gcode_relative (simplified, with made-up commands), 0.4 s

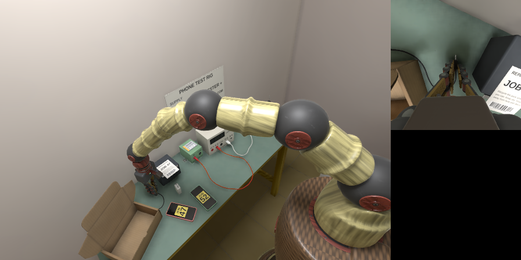R 769 87 19, 2 0 -100, 9 -100 0, 8. Base. Camera 203 426 844, 46 -63 -63, -86 -49 -14

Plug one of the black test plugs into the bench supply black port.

G91 G1 X1.1 Y-1.0 Z15.5 A0.0 B0.1 C0.0 S0.0
